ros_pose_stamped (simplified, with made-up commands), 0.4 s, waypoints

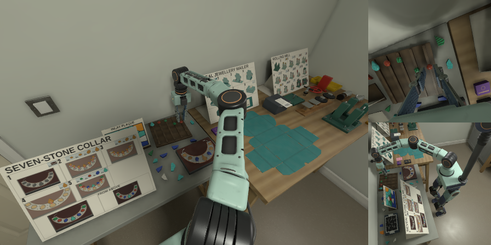R 638 -238 917, 0 1 -100, -11 -99 -1, 26. Base. Head -29 43. Camera -7 95 1557, 64 -35 -68, -48 -88 0
pose: {position: {x: 0.6378, y: -0.2379, z: 0.9168}, orientation: {x: -0.999, y: 0.054, z: 0.001, w: 0.003}}
gripper: {position: 0.0264}
base: {forward: 0.0000, left: 0.0000, turn_left: 0.000}
head: {pan: -0.501, tilt: 0.752}

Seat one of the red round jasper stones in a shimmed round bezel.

pose: {position: {x: 0.6396, y: -0.2379, z: 0.8964}, orientation: {x: -0.998, y: 0.055, z: -0.001, w: 0.001}}
base: {forward: -0.0001, left: 0.0000, turn_left: 0.000}
